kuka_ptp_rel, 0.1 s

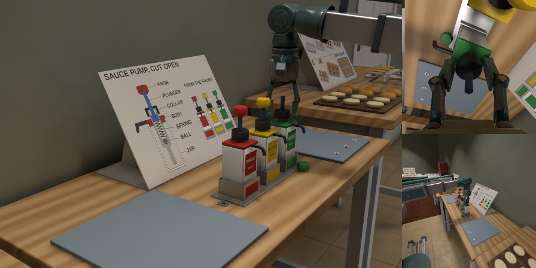R joints -1 96 96 96 0 -97 68, 696 14 155, -1 0 -100, 92 40 0, 46. Torso joints 639. Base. Camera 225 993 425, 57 -77 -29, -80 -59 -1

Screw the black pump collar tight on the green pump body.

PTP_REL {A1 -0.05, A2 0.01, A3 -0.4, A4 -0.4, A5 -0.15, A6 0.17, A7 -11.63}
